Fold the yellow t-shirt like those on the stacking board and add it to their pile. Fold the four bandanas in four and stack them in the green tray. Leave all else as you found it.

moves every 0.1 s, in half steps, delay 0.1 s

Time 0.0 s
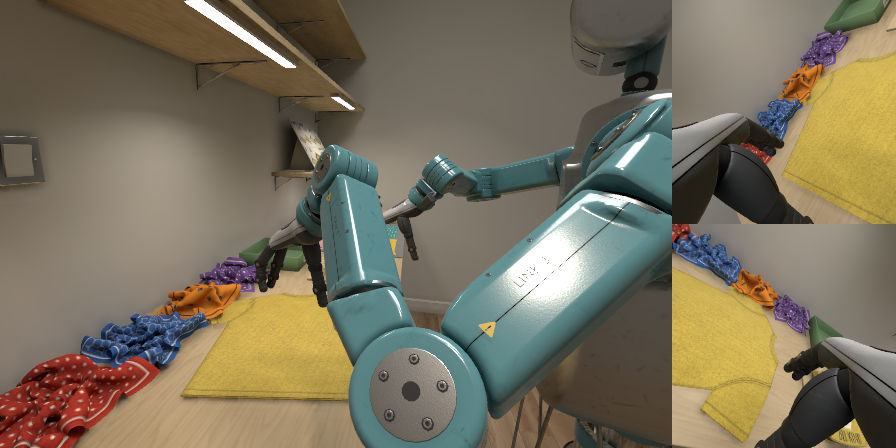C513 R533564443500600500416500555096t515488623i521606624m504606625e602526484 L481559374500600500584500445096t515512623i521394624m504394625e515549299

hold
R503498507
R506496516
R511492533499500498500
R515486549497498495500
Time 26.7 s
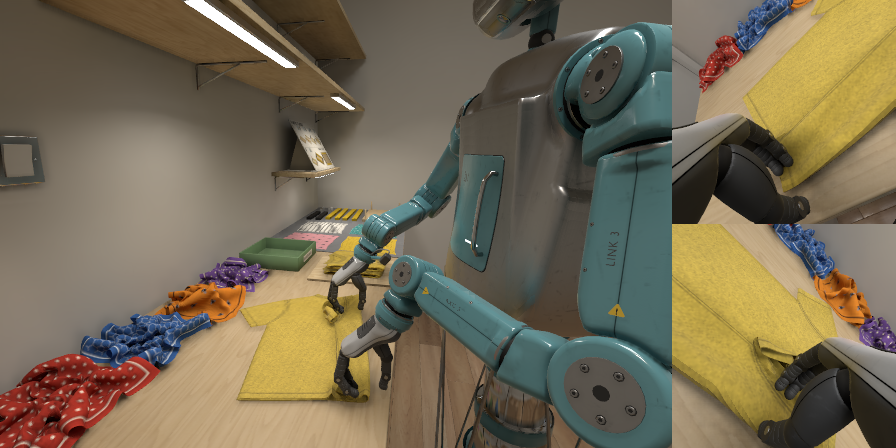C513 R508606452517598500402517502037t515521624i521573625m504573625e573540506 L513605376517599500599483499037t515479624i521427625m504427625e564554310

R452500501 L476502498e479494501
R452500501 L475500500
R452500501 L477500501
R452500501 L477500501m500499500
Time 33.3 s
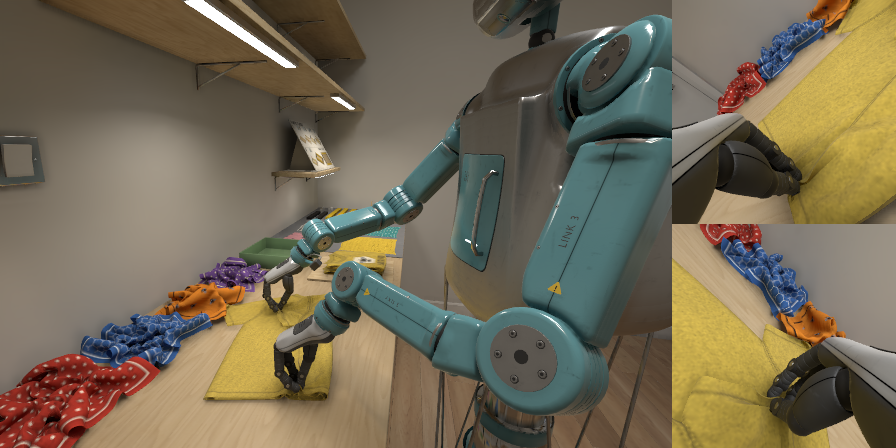C513 R461606452500600499400500502000t516546621i525555624m504554624e547541487 L482606378500600500600500499000t514457625i522450626m505451626e549552317

Rt503520490i495483493
Lt507467484
Ri496483492m501493497
Rt504521490i498482492m501492497
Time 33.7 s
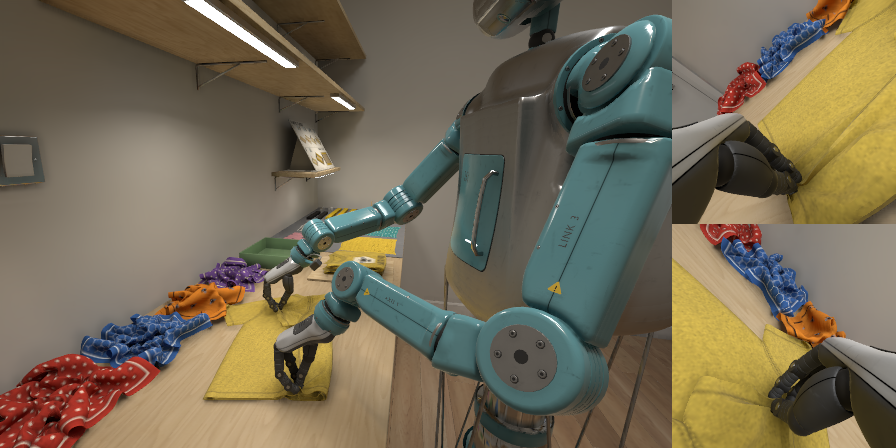C513 R461606452500600499400500502000t514546621i522555625m503554624e547541487 L482606378500600500600500499000t512455625i521452625m502450627e549552317

hold
hold
R502496500t505522489i499481491 L502496500
R502492500m502491496 L502492499
R504484499 L504488499
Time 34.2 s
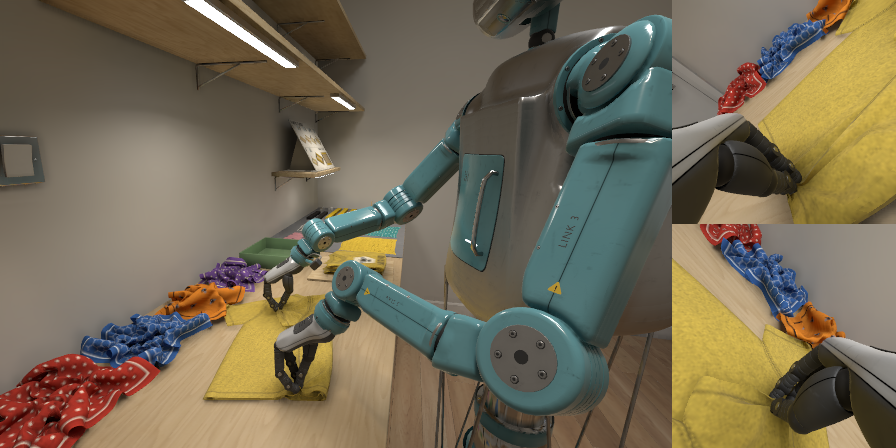C513 R461605452500600500400500502000t515547621i523554625m503554625e547541487 L482605378500600500600500499000t512455625i521452625m502450627e549552317

R506478499502498500500 L504484499
R508476500i495486493m500490495 L506482499
R508478502 L506482499
R506482499 L504486501
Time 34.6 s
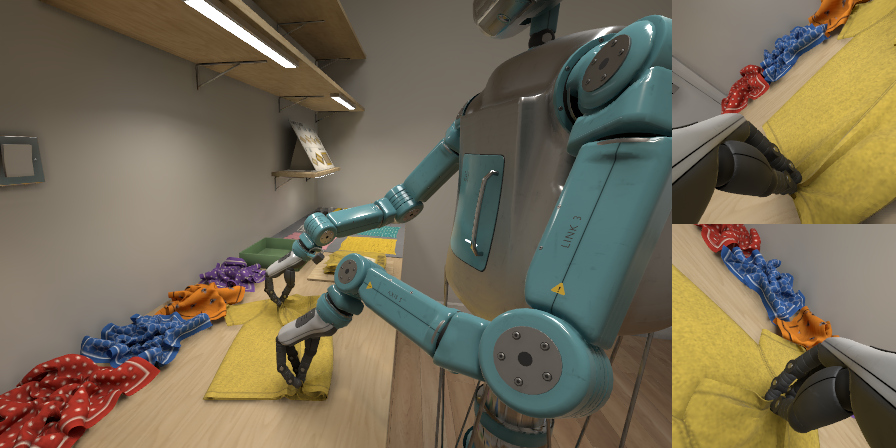C513 R462602452500600500400500501000t516547621i525550623m505555625e548541489 L483602378500600500600500499000t512455625i521452625m502450627e549552316

R504486501i493489494 L502490499
Ri493489495e498494508
Ri495487494 L500498500
Ri499483492
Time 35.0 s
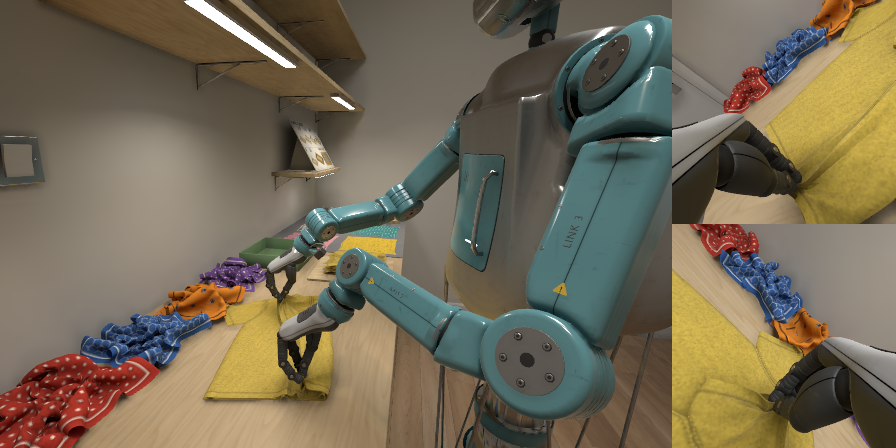C513 R463599452500600500400500501000t513549620i521552624m503556625e548540491 L484600378500600500600500499000t512455625i521452625m502450627e549552316

Ri497484492
Rt504519490i495486493m501489495
Rt505519490
Ri499484492
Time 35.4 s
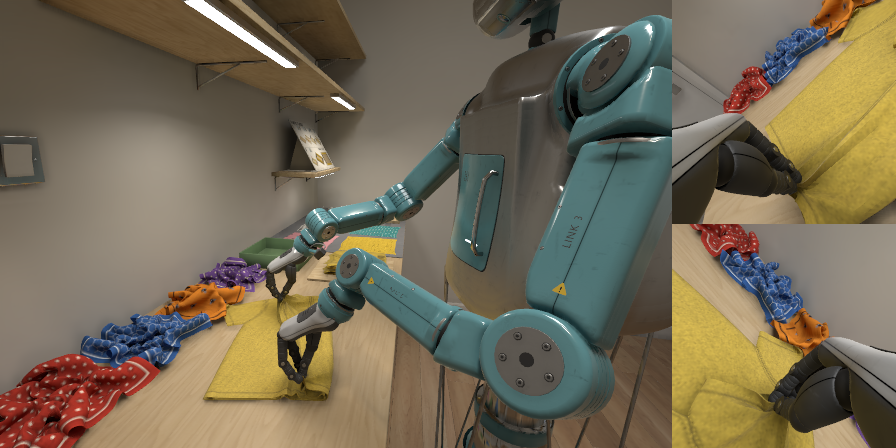C513 R463599452500600500400500501000t512549620i519552624m503556626e548540491 L484600378500600500600500499000t512455625i521452625m502450627e549552316

hold
Ri501483491
Rt507520490
hold
R504494499m502487493 L502498500
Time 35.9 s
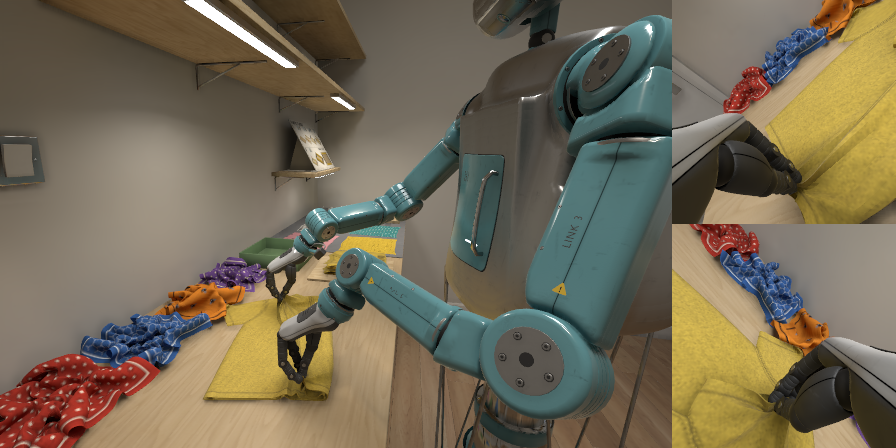C513 R463599452500600500400500501000t512549620i521551624m503557626e548540491 L484600378500600500600500499000t512455625i521452625m502450627e549552316

R511486498 L506494499
R518476500 L511486498502502500500
R527468500500502502500 L515482499
R537460499 L518478500500500500500
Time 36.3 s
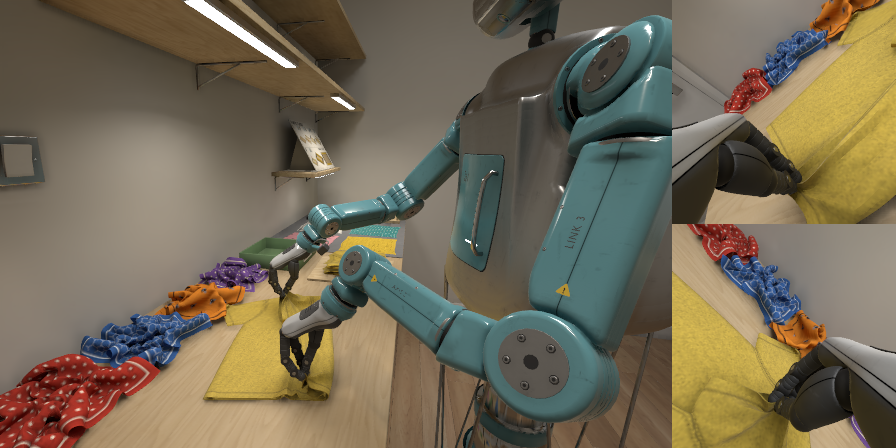C513 R466595452500600500400500501000t512549621i521552624m503557626e549539493 L485598377500600500600500498000t512455625i521452625m502450627e550552315

R546454499 L524476502
R553454500 L527478500
R558458499 L529482499e507500487
R562466498 L529488499
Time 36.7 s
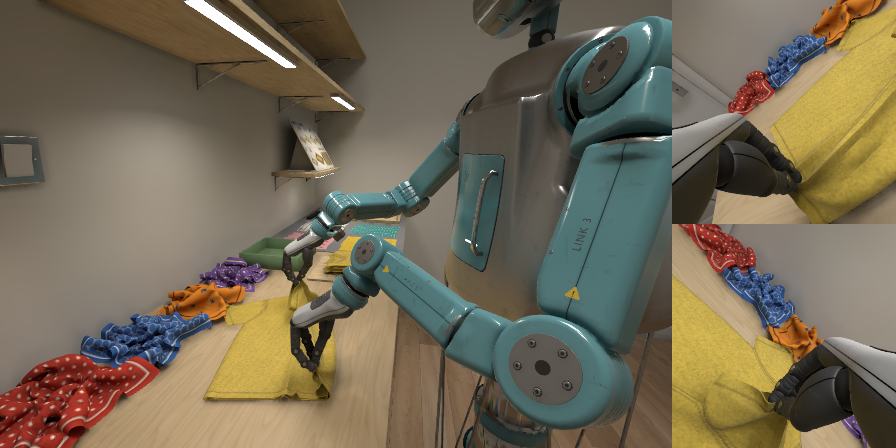C513 R476586452499600500400499502000t512549621i521552624m503557626e555538499 L490593378500600500600500498000t512455625i521452625m502450627e552552314

R564472499 L531492499
R566476499e532486530 L531494501
R568478498 L531494501
R568484498 L531498499
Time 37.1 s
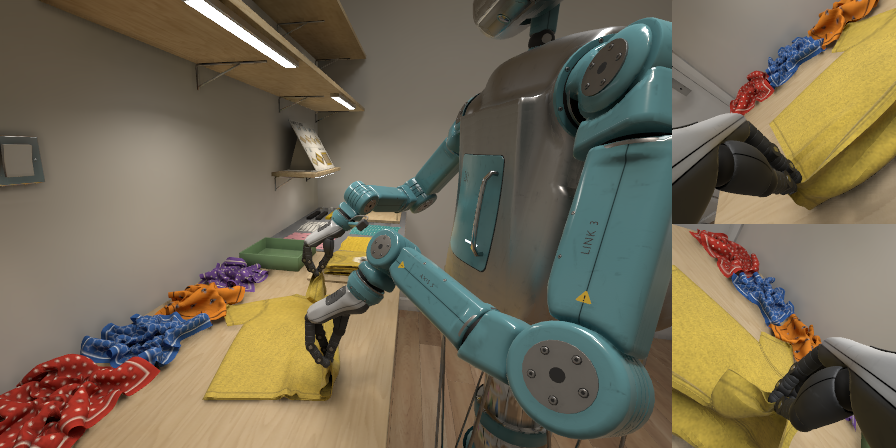C513 R489580451499600500400499502000t512549621i521552624m503557626e562536505 L496591378500600500600500498000t512455625i521452625m502450627e554552312

R570488500 L531498499
R570492500 L531498499
R570498498 L531502499
R570508498 L531504499
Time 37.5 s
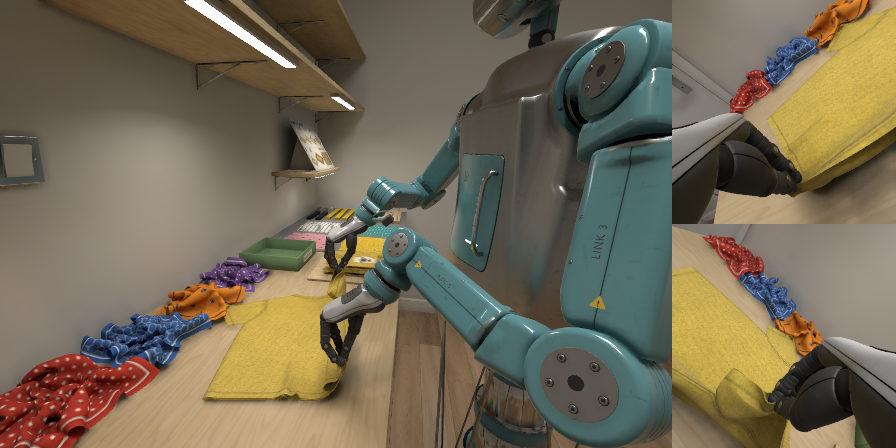C513 R504577451499600500400499502000t512549621i521552624m503557626e570534511 L503591377500600500600500498000t512455625i521452625m502450627e558553311

R570514498 L531508499
R568522498 L529510501
R566526499e538488513 L529514501
R564530499 L529514501
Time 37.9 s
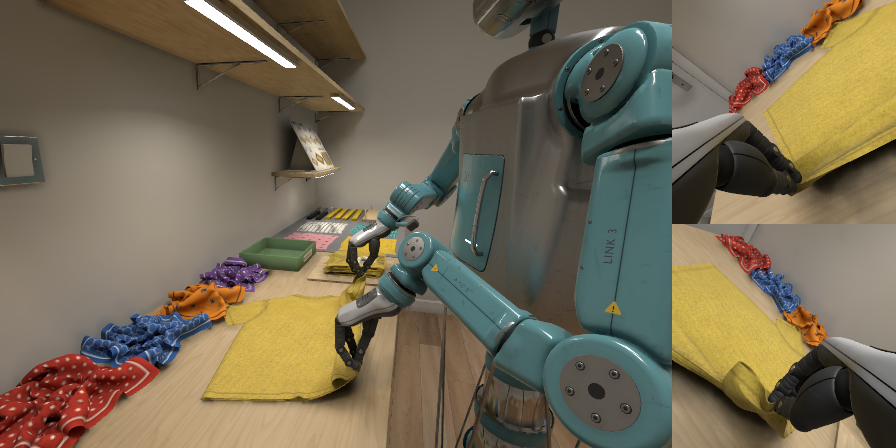C513 R518581451499600500400499502000t512549621i521552624m503557626e580532514 L509593377500600500600500498000t512455625i521452625m502450627e562554309

R564532499 L531516499e517498490
R564532499 L531516499e517498490
R564532499 L531516499
R564534501 L533516500
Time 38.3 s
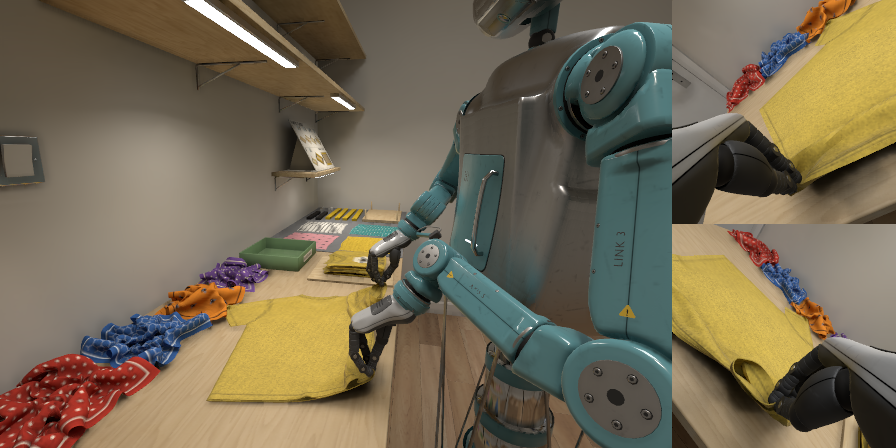C513 R532587451499600500400499502000t512549621i521552624m503557626e588529516 L516596377500600500600500498000t512455625i521452625m502450627e566554308

R561536502 L531514499
R555534501 L531514499
R545530500 L525514500
R535524500 L518512500
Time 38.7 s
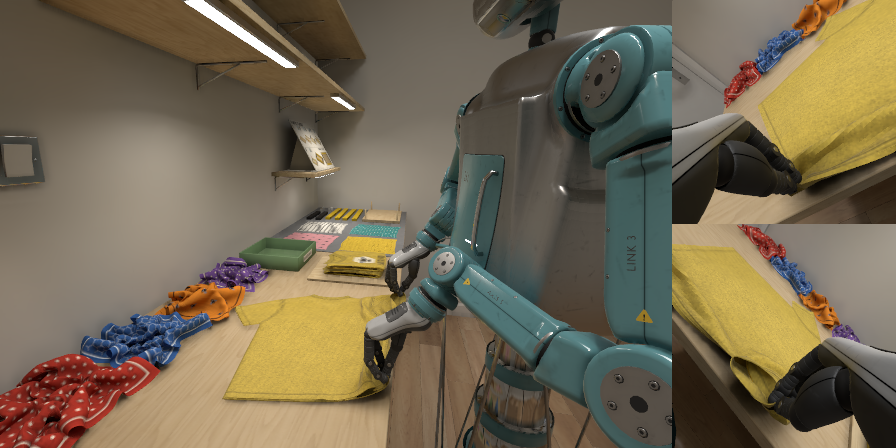C513 R544594451499600500400499501000t512549621i521552624m503557626e596528516 L522599377500600500600500498000t512455625i521452625m502450627e571554307

R524518502 L513508499
R512508501 L508504500
hold
R500500500
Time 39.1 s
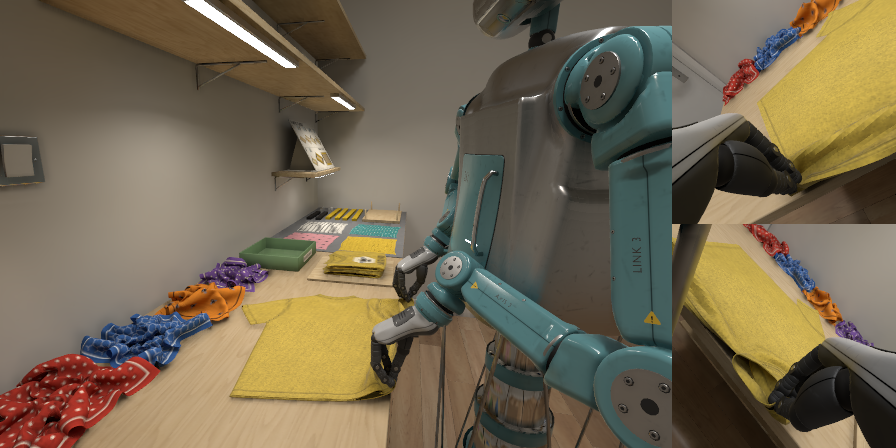C513 R548597451499600500400499502000t512549621i521552624m503557626e599527516 L525601377500600500600500498000t512455625i521452625m502450627e573554307

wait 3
R496494499500500498500 L498498500
R492488500 L498496500500500498500
R484478498499500496500 L496492501
R478470499499500496500 L494488501501500496500
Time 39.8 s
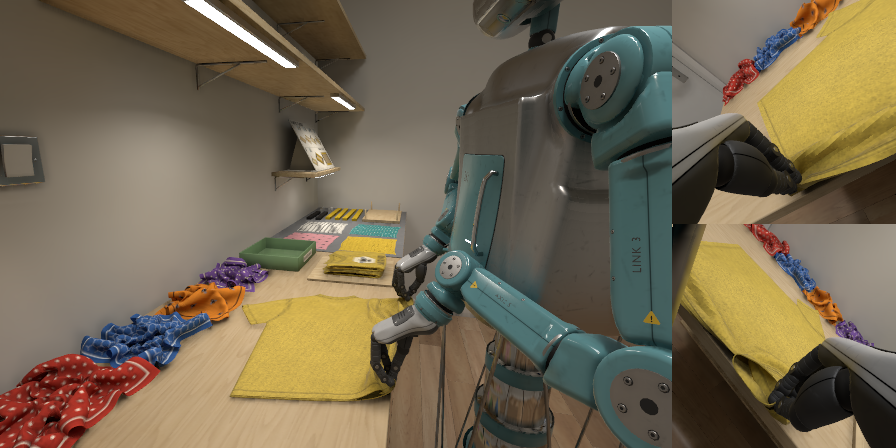C513 R548596451500600500400500501000t512549621i521552624m503557626e599527516 L524600377500600500600500498000t512455625i521452625m502450627e573554307

R469466501499500494500 L490488500499500494500
R471474499 L487488501499500494500
R482486500 L491492502
L498496500500500498500
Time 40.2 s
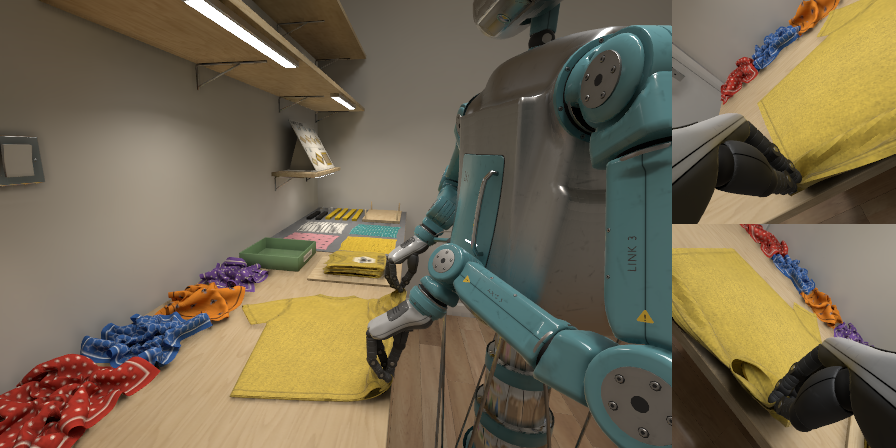C513 R542590451504600500400504501000t512549621i521552624m503557626e594527517 L523598377504600500600496498000t512455624i521452625m502450627e571554307

hold
hold
hold
hold
hold
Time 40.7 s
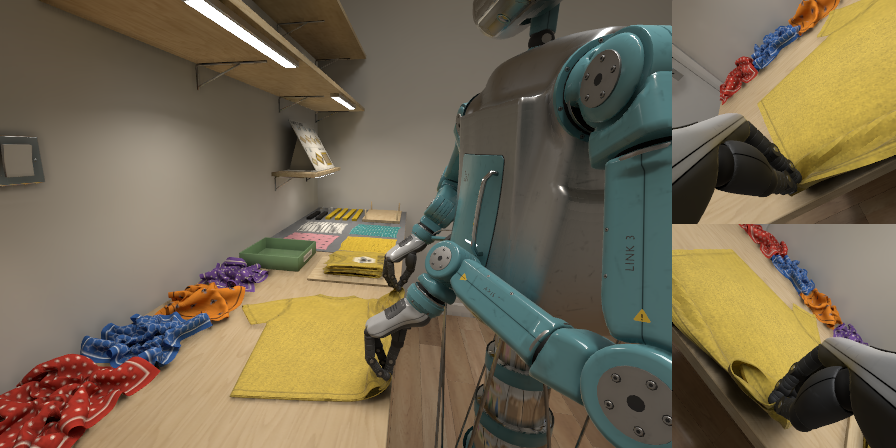C513 R541590451504600500400504501000t512549621i521552624m503557626e594527517 L522597377505600500600495498000t512455624i521452625m502450627e570554307

hold
R494498501500500498500 L496500501500500498500
R485496501501500494500 L492498500499500496500
R471492501500500492500 L487498501499500494500
R460490503500500490500e461508499 L485498501498500491500
R452488505500500490500 L484498500498500489500
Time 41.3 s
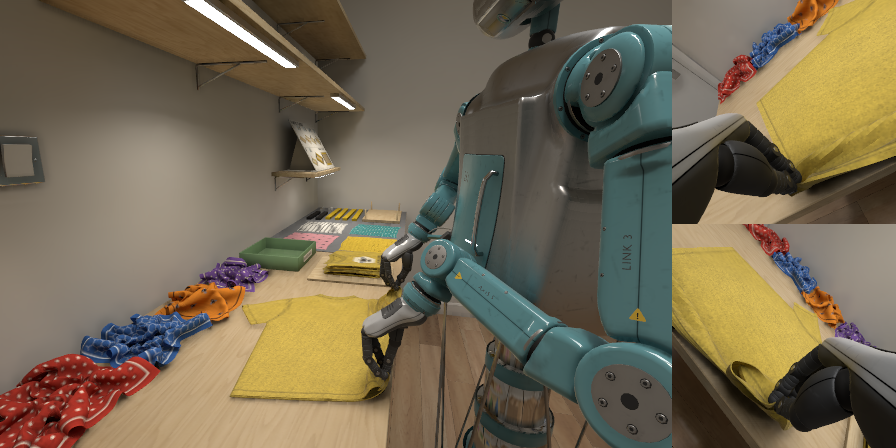C513 R538589451507600500400507502000t512550621i521552624m503557626e591528517 L521597377507600500600493498000t512454624i521452625m502450627e569554308

R443486505500500490500 L482498500500500490500
R442484503500500490500 L482500500500500490500e477496503
R442484503500500492500 L484500500500500492500
R440486502499500494500 L484502500499500494500
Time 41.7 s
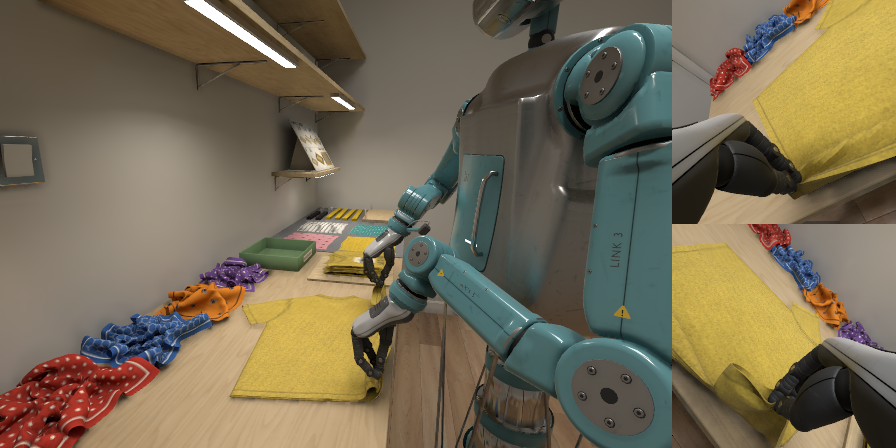C513 R528586452515599500401515502000t512550620i521552624m503557626e582531515 L518597377514599500599486498000t512454624i521452625m502450627e565554310

R440490502499500494500 L484504500499500494500
R440498500499500494500 L484504500500500492500
R440506500499500494500 L482504500499500494500
R442514501499500494500 L482506500501500494500
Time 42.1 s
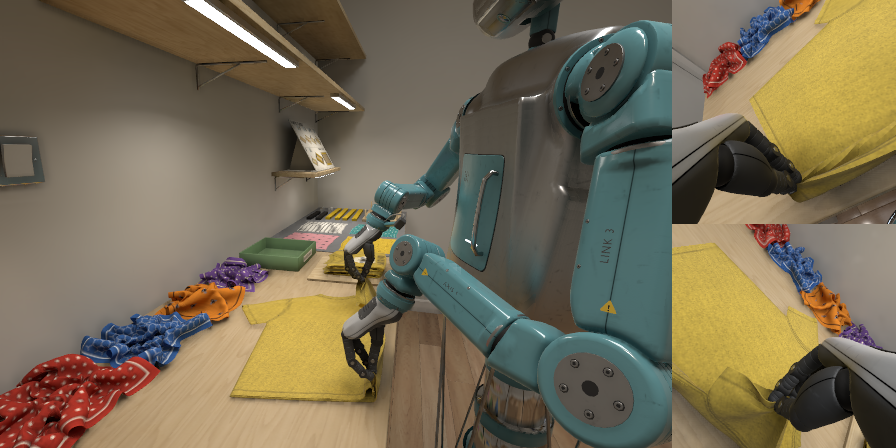C513 R516584452520598500402520501000t512550620i521552624m503557626e573533512 L515597377520598499598480498000t512454624i521452625m502450627e561554311

R444520503501500494500 L481508502501500494500
R446526502501500494500 L481510502499500494500
R448532502499500496500 L482512500499500494500
R452536503499500496500 L484514500499500494500
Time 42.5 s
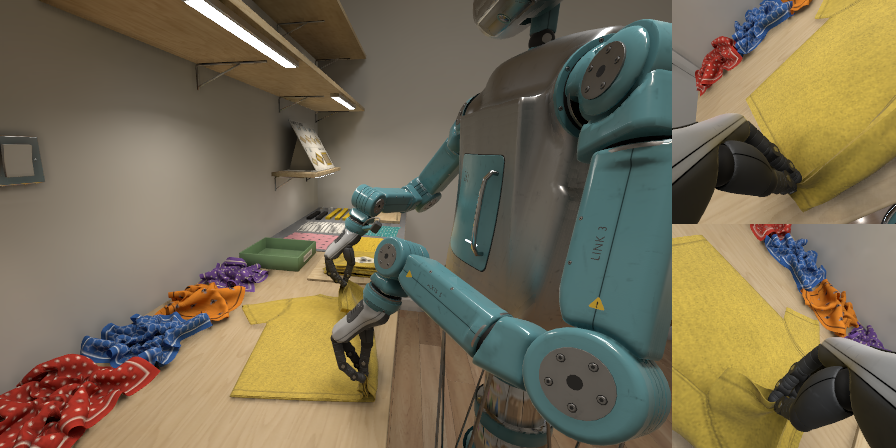C513 R505587452524597500403524501000t512550620i521552624m503557626e565536507 L511599377523597500597477498000t512454624i521452625m502450627e558554313

R456540502501500496500 L484514500501500494500
R459542500501500496500 L484516500501500496500
R465546502501502496500 L486518499499500496500
R471544501499500496500 L490516500499500496500
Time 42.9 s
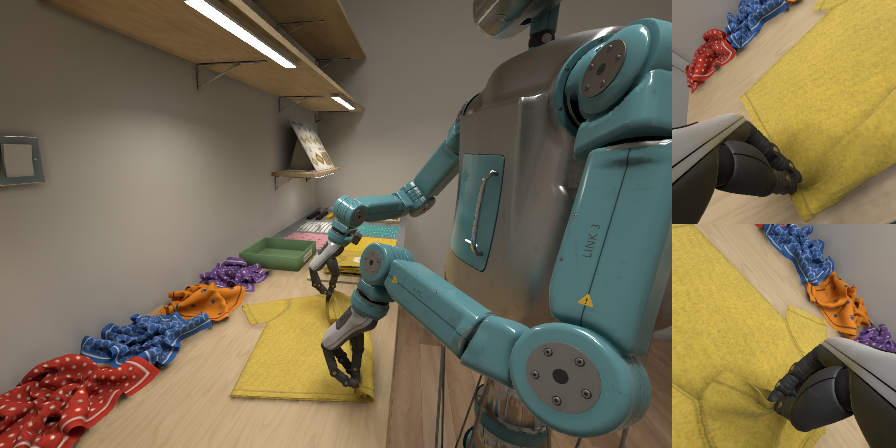C513 R495596453528596500404528501000t512550620i521552624m503557626e559539501 L507602377528596500596472498000t512454624i521452625m502450627e556554314

R479538501 L492514500501500496500
R485528501500500498500 L494510501
R492520500 L496508499
R496510501 L498504500
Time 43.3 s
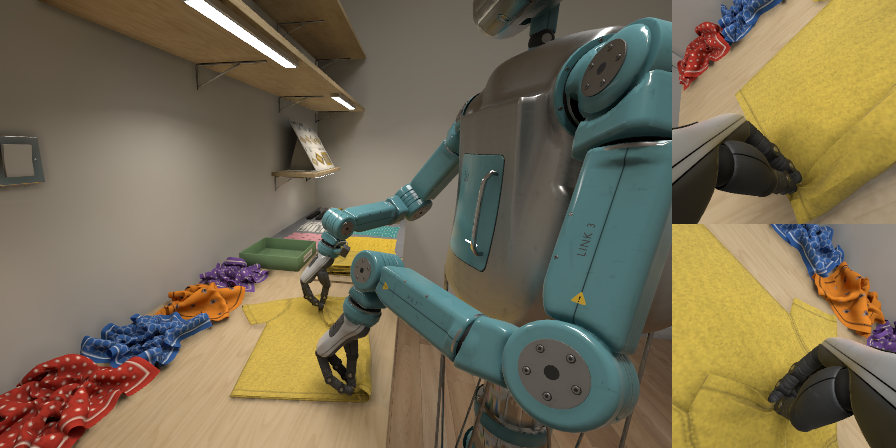C513 R490604453531595500405531501000t512550620i521552624m503557626e556541497 L506605377531595500595469498000t511454624i521452625m502450627e555554315

hold
hold
R500500500
hold
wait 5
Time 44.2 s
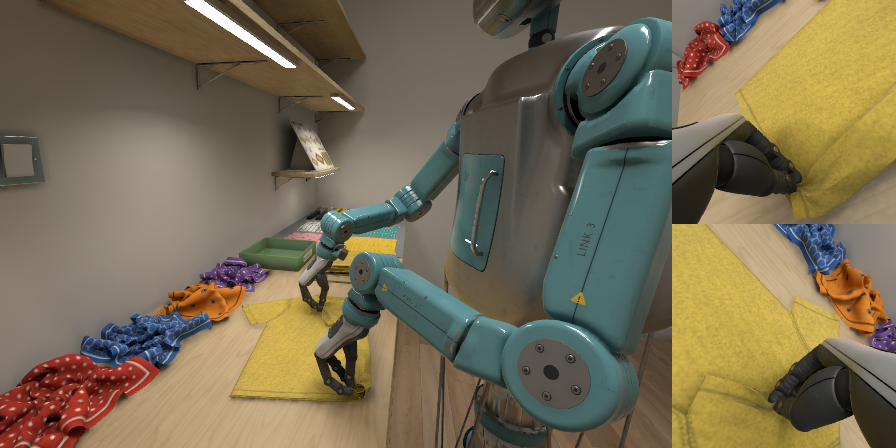C513 R489605453531595500405531502000t512550620i521552624m503557626e556541496 L505606377530595500595470498000t511454624i521452625m502449627e555554315

L504500501
R498502500 L510500500
L515500499
L515500499
hold
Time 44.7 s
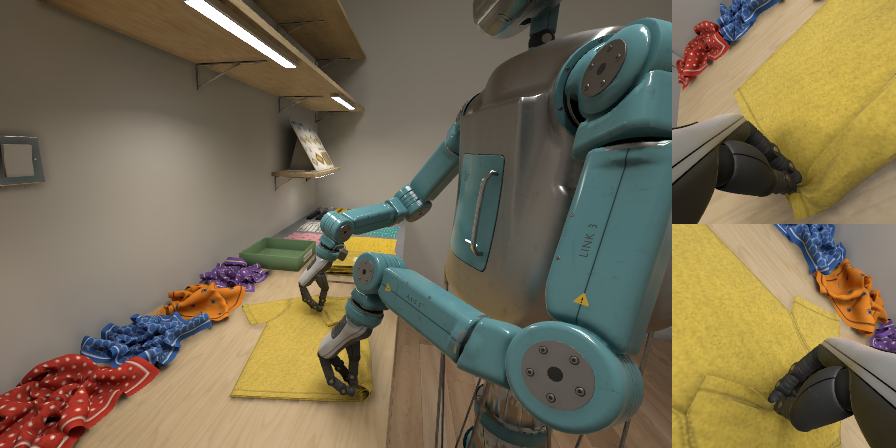C513 R489606453531595500405531502000t512550620i521552624m503557626e556541496 L507606377530595500595470498000t511454624i521452625m502449627e556554315

hold
hold
Rt506519490i499484492 Lt507469485i497521489
R500498500t505509495i499491495m502493495 L500498500t506480491i498512494m503507495
R500496500t504491502i501505500m502503498 L500496500t504503499i500493501m501494498
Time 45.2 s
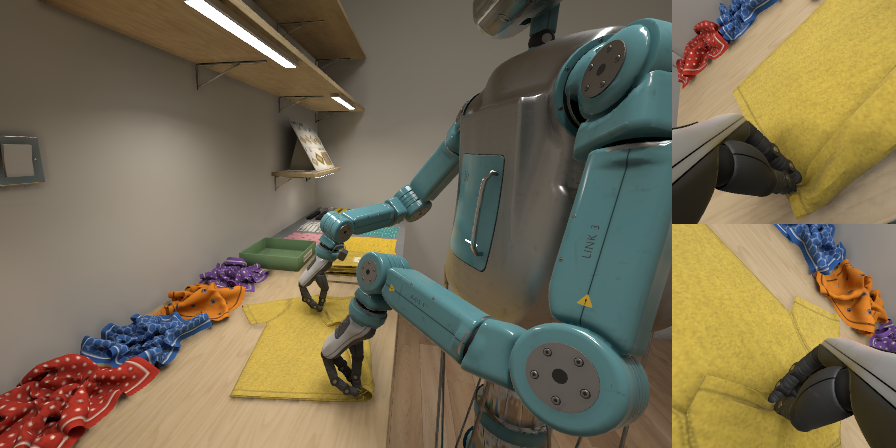C513 R489606453531595500405531502000t512550620i520552624m503557626e556541496 L508606377530595500595470498000t511454624i521452625m502449627e556554315

Rt504477504i501513501m502510499 L502496500499500498500t504515501i500483501m502485499
R500496500t504474504i501516501m501510499 L500496500t505519500i501482500m502487499
R500496500t504477503i500515501m500508500 L500496500t504520500i500484499m502488499
R500496500t501492501i500506501 L500496500t501511500i500493500m501495500
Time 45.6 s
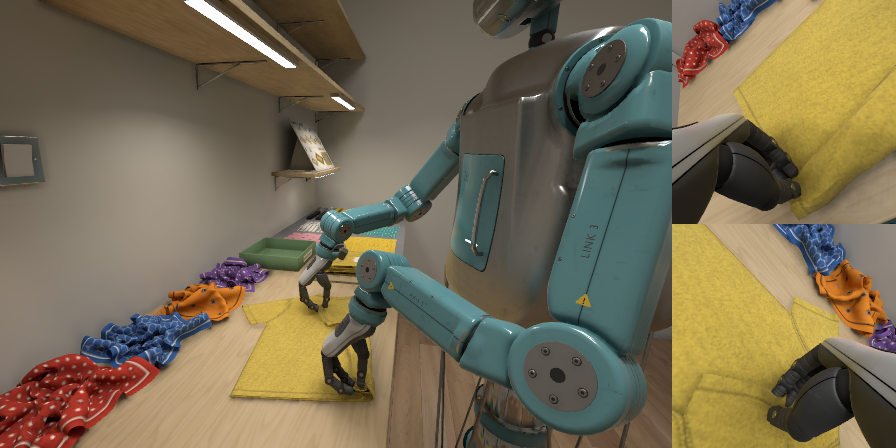C513 R489605453531595500405531502016t514533623i521562625m504565625e556541496 L508605377531595499595469498012t515464625i521439626m503437626e556554315

R500494500t500499500m500501500 L500496500t500504500i500498500
R498488501500500502500e496492509 L498490500501500502500
R494480501499500504500i500499500 L496480499501500504500
R488470499500500508500t500501500 L490470500500498508500
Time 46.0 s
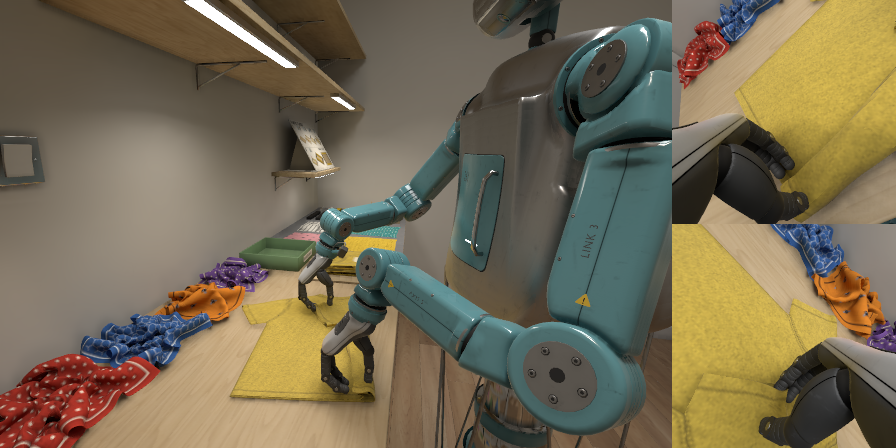C513 R489603453530595500405530502029t515525624i521569626m504568625e555540497 L508603377531595499595469498028t516475624i521432625m504432626e556554315

R480462499499500512500t500499500i500501499m500502500 L479462501499498512500t500502500i500498500m500498499
R460462503499500514500 L461462501499500514500e476492498
R443468505501500515500i500502500 L442468501501500515500e467488502
R434478503501500513500 L432478502501500513500e465488508
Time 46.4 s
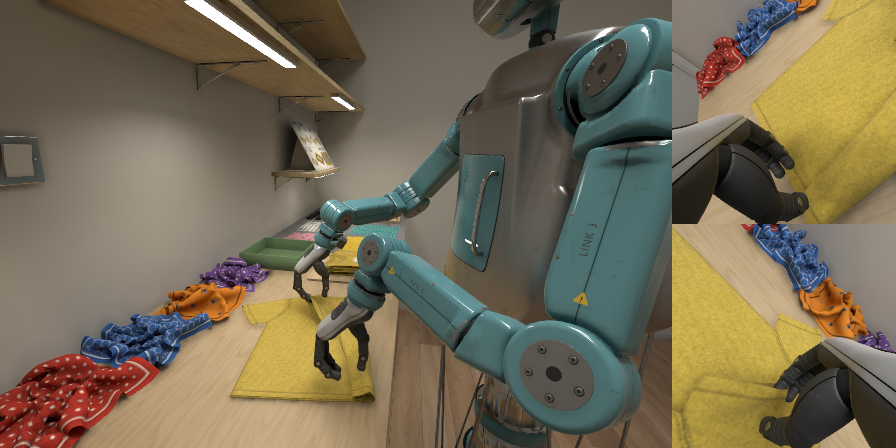C513 R484596453523597499403523502030t515525624i521569625m504570625e554539498 L503596377523597499597477499030t515475624i521431625m504431625e554553315

R430484502499500512500 L429484504501500513500e466490513
R431490504499500512500 L428490501499500512500
R431494504501500513500 L428494501499500512500
R434500503501500513500 L427500503501500513500
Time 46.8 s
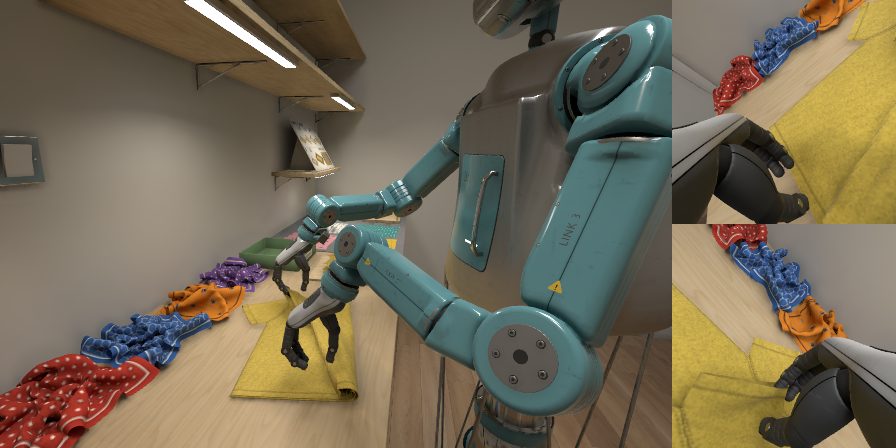C513 R469593454514599499401514502031t515524624i521570625m504570625e548537494 L489593378514599499599486499031t515476624i521430625m504430625e546551317

R434504503500500510500 L429506504502500511500
R436512503500500510500 L430512502500500510500
R439518504500500510500 L432516502500500510500
R448522504502500511500 L440520502500500510500
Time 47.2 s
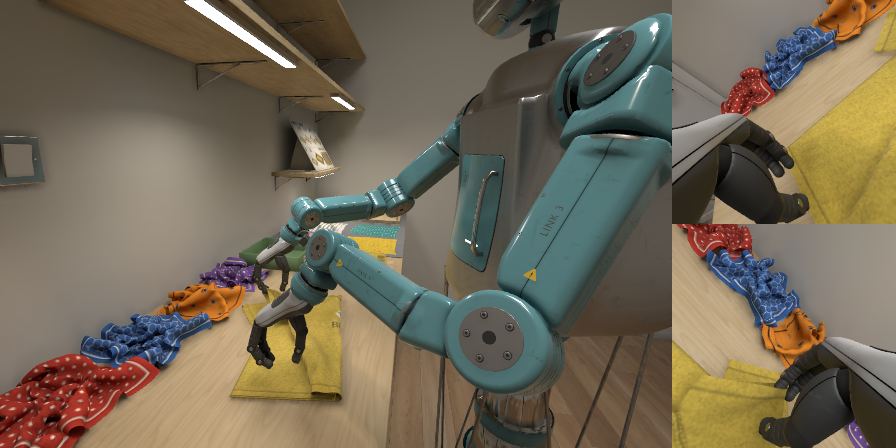C513 R455594454507600499400507502031t515524624i521570625m504570625e541536488 L473594378507600500600493499031t515476624i521430625m504430625e540549321

R456520502500500508500 L450520503500500508500
R471516501501500506500 L465516500501500506500
R481510502 L477510501
R491506502 L490506500
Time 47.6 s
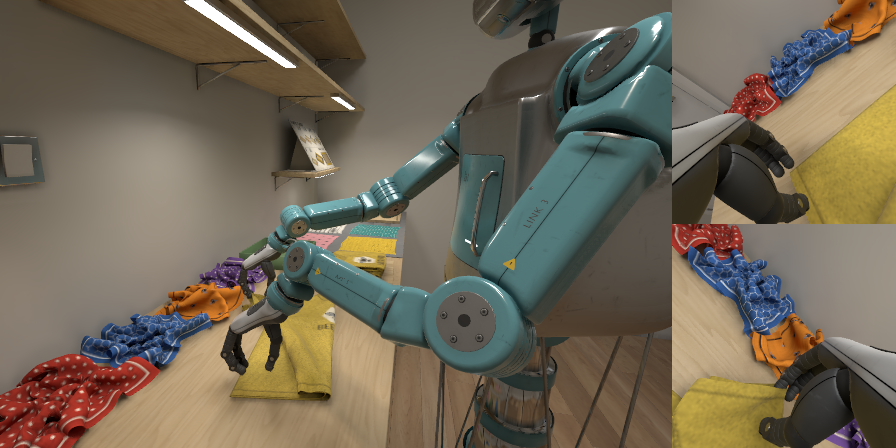C513 R446598455502600500400502501031t515524624i521570625m504570625e536536482 L462598379502600499600498499031t515476624i521430625m504430625e536547325

R496502499 L496502501
hold
L500500500
hold
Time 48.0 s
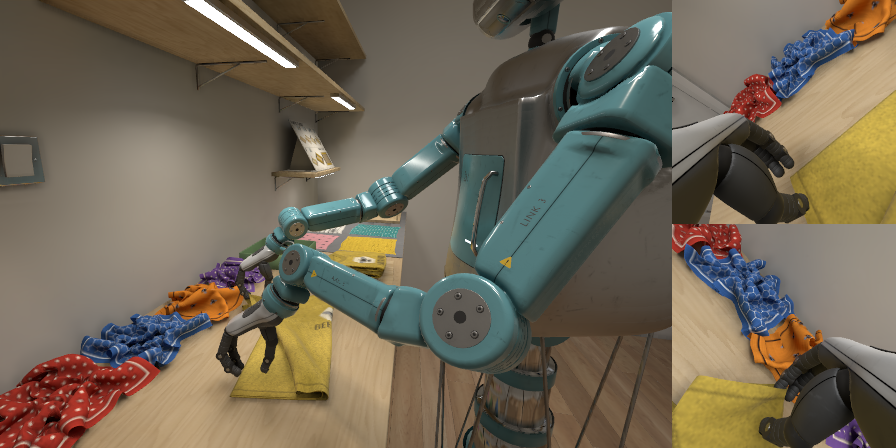C513 R444599455501600500400501501031t515524624i521570625m504570625e535535481 L461599379501600500600499499031t515476624i521430625m504430625e536547326

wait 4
R504494499 L502496499
R510484500 L507492497
R518474500500500498500 L513484497500500498500
R527464498 L517480496e500496484
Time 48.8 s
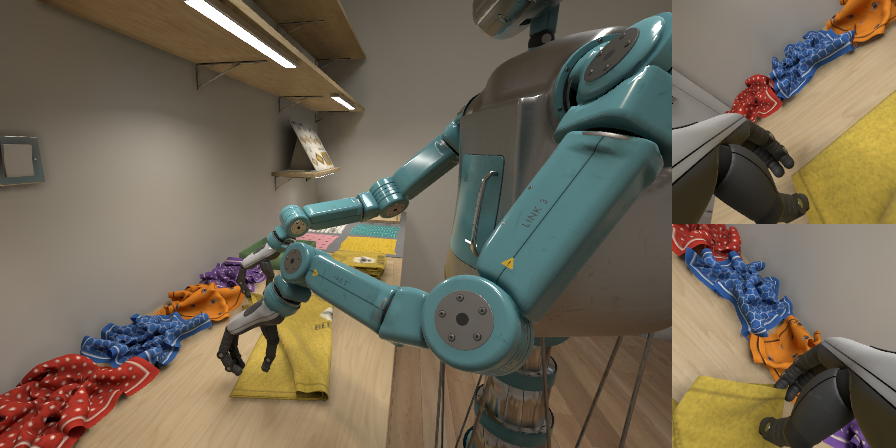C513 R446596455501600500400501502031t515524624i521570625m504570625e536535482 L462598378501600500600499499031t515476624i521430625m504430625e536547325

R535456498499500496500 L520474494501500496500
R544450498499500494500 L524472493499500494500
R550452497499500494500e521492542 L528472494499500494500
R552454498499500494500 L528474494499500494500
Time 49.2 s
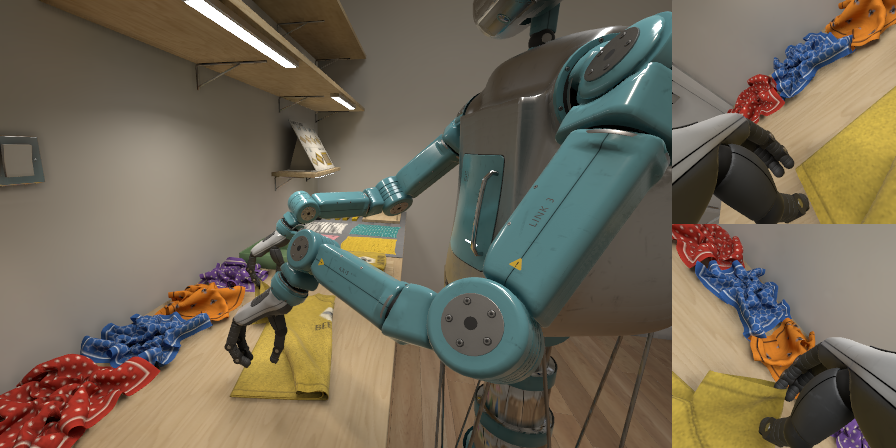C513 R454587454504600500400504502031t515524624i521570625m504570625e540535489 L466592377504600500600496499031t515476624i521430625m504430625e537546321

R556460499499500494500 L530478493
R560464498499500494500 L530482495501500496500
R563470496499500494500 L530484495501500496500
R563472496500500492500 L530486495499500494500
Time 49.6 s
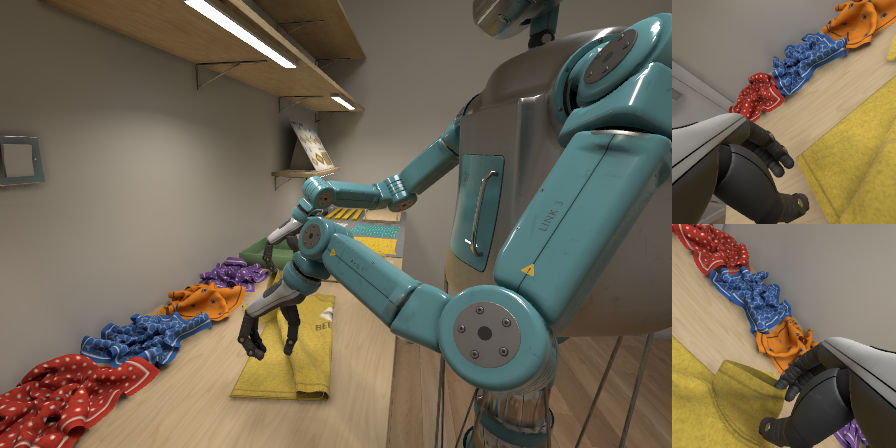C513 R466579454507600500400507502031t515524624i521570625m504570625e545534496 L473588376507600500600493499031t515476624i521430625m504430625e539547318

R564474499500500492500 L530488497
R566476499500500492500 L529488499499500496500
R566480497499500494500 L529490499499500496500
R566484497499500494500 L529492499499500494500
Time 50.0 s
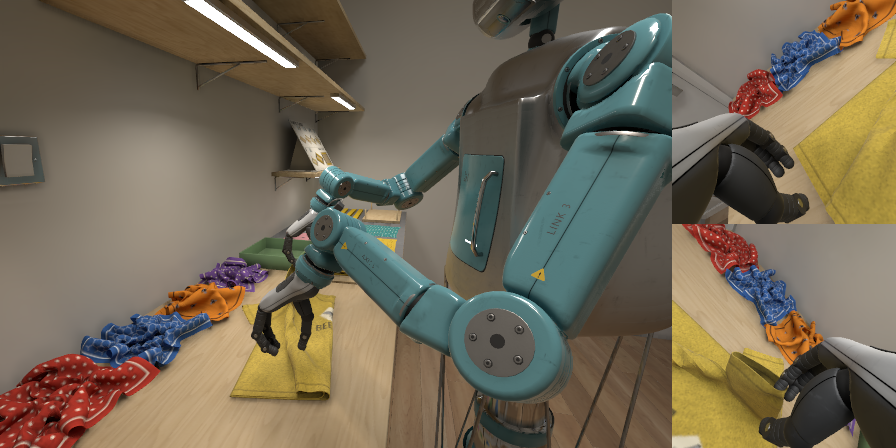C513 R478574454512599500401512502031t515524624i521570625m504570625e551533502 L478585375510600500600490499031t515476624i521430625m504430625e541548316

R566488497500500492500 L530494497
R568492498500500492500 L531496497501500496500
R570498498499500494500e531490526 L533498498501500496500
R570504500499500494500e535490525 L534500496
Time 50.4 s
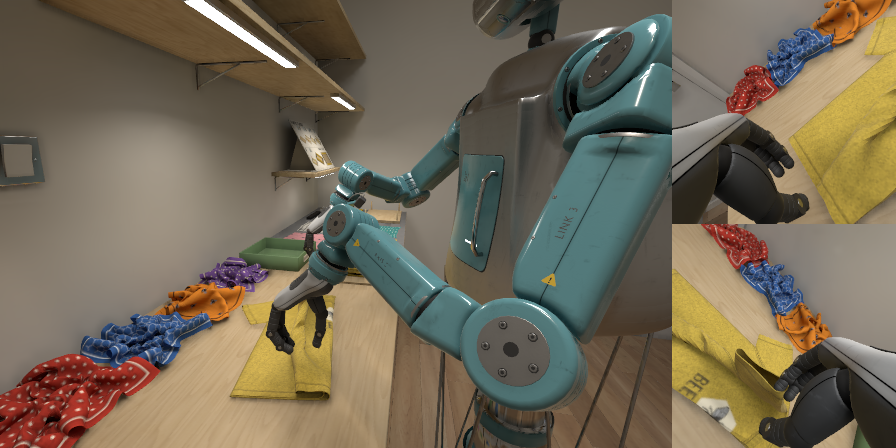C513 R494571453516599499401516502031t515524624i521570625m504570625e557532507 L486584375513599500599487499031t515476624i521430625m504430625e543549315

R568512500e536492521 L534500496499500498500
R566518499499500494500 L534500496
R566522497 L533500498499500496500
R566524499501500494500 L533500498
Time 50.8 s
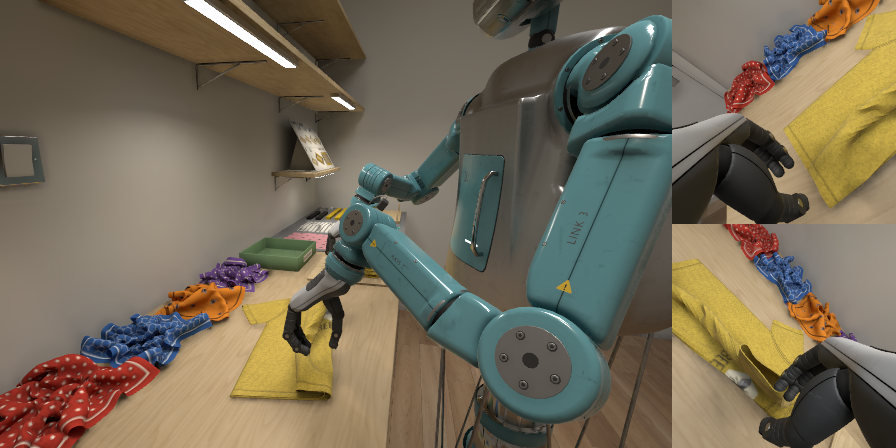C513 R509574453520598499402520502031t515524624i521570625m504570625e565531512 L493584374515599500599485499031t515476624i521430625m504430625e547550313

R566526499501500494500 L533502498
R566526499499500494500 L531500497500500498500
R564526499 L531500497e511500486
R564528499 L530500497
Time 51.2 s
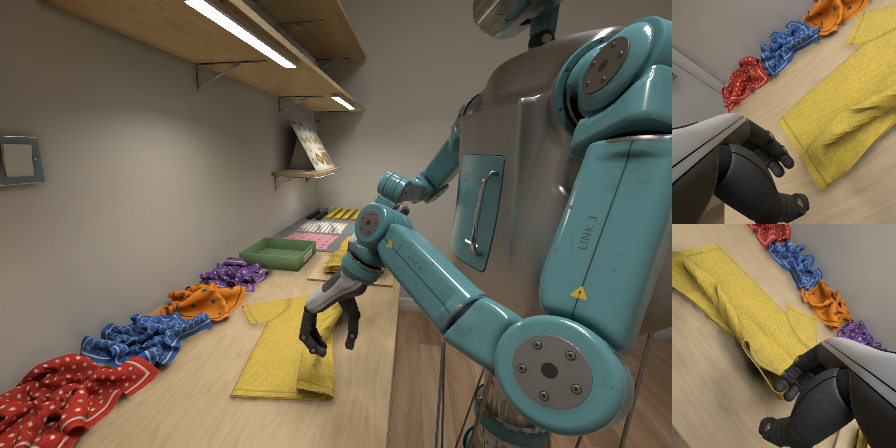C513 R523579453523597499403523502031t515524624i521570625m504570625e573530515 L500584374516599500599484499031t515476624i521430625m504430625e550551311

R564530499 L528502496
R562532498 L528502496
R562534498 L526504496
R560536500 L524504495
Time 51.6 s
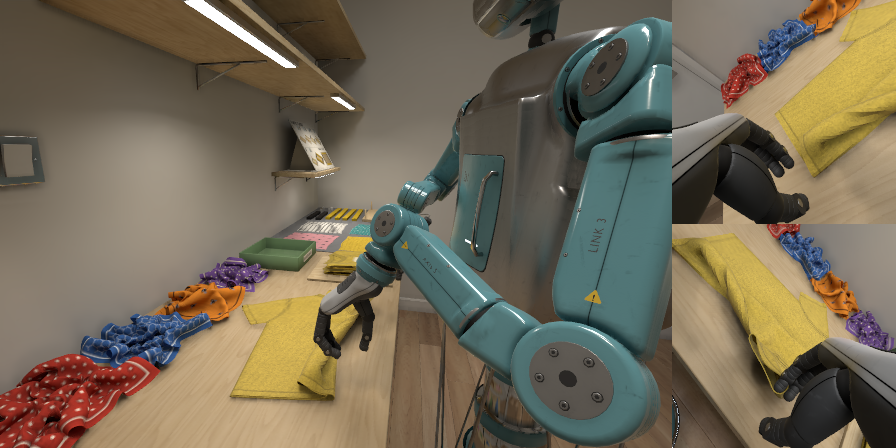C513 R536586453523597499403523502031t515524624i521570625m504570625e582528517 L506584373516599500599484499031t515476624i521430625m504430625e553551309

R551534500 L521504497
R543530500 L517504498
R531522499 L513504499
R520516501 L509502498
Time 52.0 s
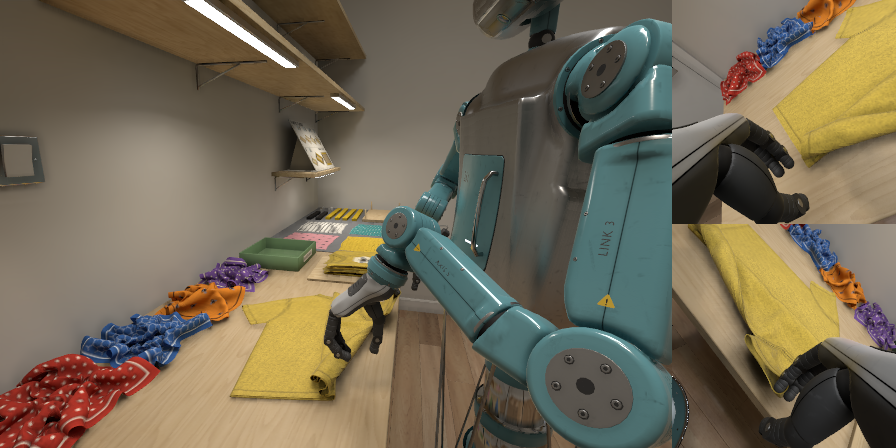C513 R546592453524597499403524502031t515524624i521570625m504570625e590526518 L510585372517599500599483499031t515476624i521430625m504430625e556551308

R510508500
hold
hold
hold
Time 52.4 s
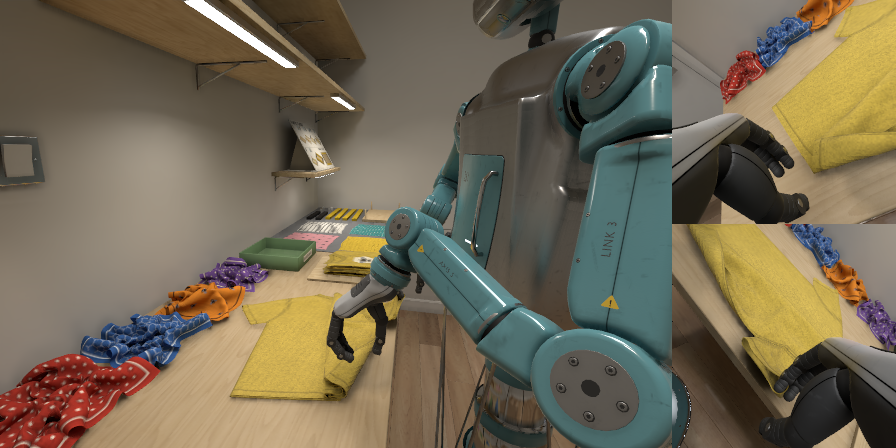C513 R548594453524597499403524502031t515524624i521570625m504570625e591526518 L511585372517599500599483499031t515476624i521430625m504430625e557551307

hold
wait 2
L500500500500502500500
L497500503500504500500t500499500i500501500m500501500
L494500509501508502500t500492499i500505499m500502500
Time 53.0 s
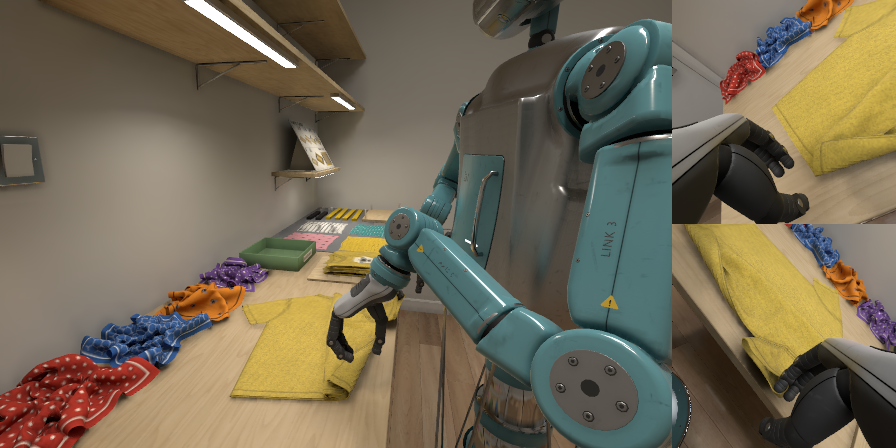C513 R548594453524597499403524502031t515524624i521570625m504570625e591526518 L511585372517599500599483499031t515476624i521430625m504430625e557551307

L488502516501514504500t500498500i500502500m500501500
L485506519501518504500t500497500i500502500
L482508523503524507500t501488497i500508498m500504499
L480512524503528507500t500501500i500500501m499500500
